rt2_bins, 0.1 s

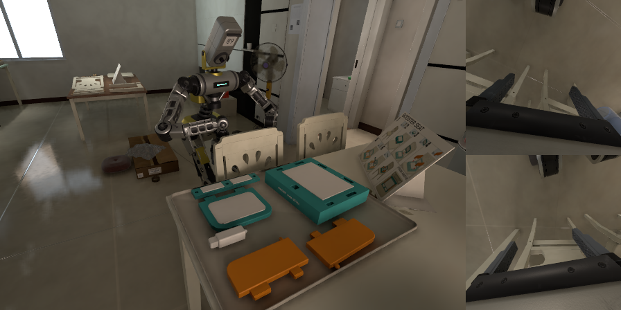R 356 -189 723, 0 0 -100, 0 100 0, 110. L 371 157 664, 0 0 -100, 0 100 0, 110. Base. Camera 1251 -900 1335, -67 59 -46, 65 76 2

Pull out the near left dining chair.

0 129 129 128 128 128 128 0 128 129 128 128 128 128 0 130 128 122
